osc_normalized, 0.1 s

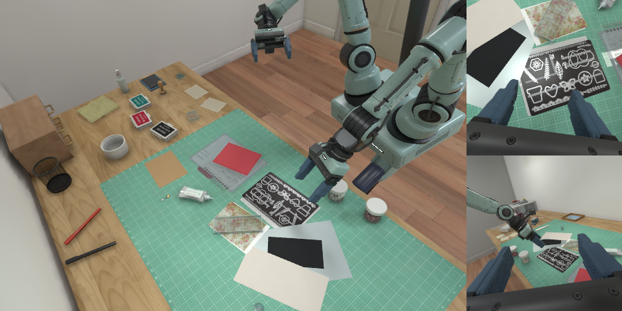R 309 -156 1046, 42 90 -7, 91 -42 0, 94. L 418 211 852, 54 -8 -84, -17 -99 -1, 74. Camera 774 612 1538, -24 -65 -72, -89 44 -9

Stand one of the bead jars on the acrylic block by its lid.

[0.000, 0.000, 0.000, 0.000, 0.000, 0.000, -1.00, -0.061, 0.007, -0.001, -0.002, -0.008, 0.026, -0.58]
